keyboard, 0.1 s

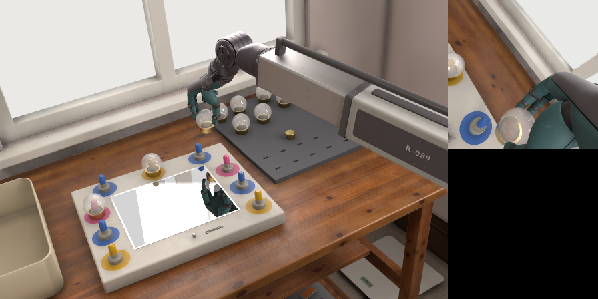R -112 640 1163, 1 100 0, -76 0 65, 43, tips 15 16 122, 24 74 123, 6 74 123, -8 29 64, -17 31 56. Base. Camera 1566, -5 54 84, 100 10 0

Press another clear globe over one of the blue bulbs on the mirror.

> a8 f5 s7 x15
